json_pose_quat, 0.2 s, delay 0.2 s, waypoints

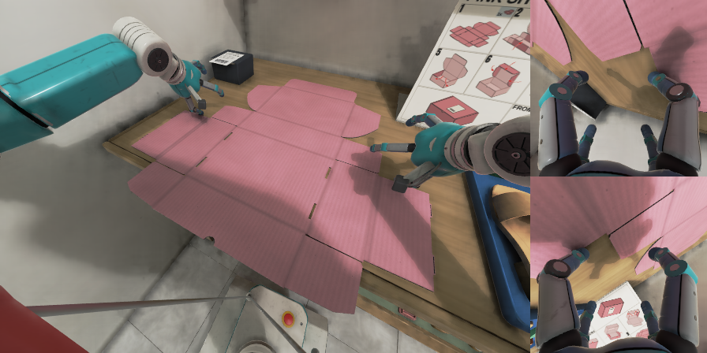R 506 -139 53, 69 15 -71, 69 15 71, 104, tips 0 -58 123, 59 0 123, 0 59 123, -59 0 123. L 564 405 52, 69 14 -71, -69 -15 -71, 104, tips 0 58 123, 59 0 123, 0 -59 123, -59 0 123. Base. Head 22 51. Camera 146 29 307, 58 24 -78, 38 -93 0
{"right": {"position": [0.506, -0.139, 0.053], "rotation": [0.240, 0.579, 0.720, 0.298], "gripper": 0.104, "thumb": [0.000, -0.058, 0.123], "index": [0.059, 0.000, 0.123], "middle": [0.000, 0.059, 0.123], "ring": [-0.059, 0.000, 0.123]}, "left": {"position": [0.564, 0.405, 0.052], "rotation": [0.294, -0.718, 0.581, -0.245], "gripper": 0.104, "thumb": [0.000, 0.058, 0.123], "index": [0.059, 0.000, 0.123], "middle": [0.000, -0.059, 0.123], "ring": [-0.059, 0.000, 0.123]}, "base": [0.000, 0.000, 0.000], "head": [0.389, 0.894]}

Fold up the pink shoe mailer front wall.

{"right": {"position": [0.498, -0.123, 0.080], "rotation": [0.230, 0.525, 0.769, 0.283], "gripper": 0.126, "thumb": [0.000, -0.072, 0.121], "index": [0.066, 0.000, 0.123], "middle": [0.000, 0.066, 0.123], "ring": [-0.066, 0.000, 0.123]}, "left": {"position": [0.544, 0.395, 0.077], "rotation": [0.294, -0.718, 0.583, -0.240], "gripper": 0.126, "thumb": [0.000, 0.074, 0.121], "index": [0.066, 0.000, 0.123], "middle": [0.000, -0.066, 0.123], "ring": [-0.066, 0.000, 0.123]}, "base": [-0.001, 0.000, -0.001], "head": [0.386, 0.894]}
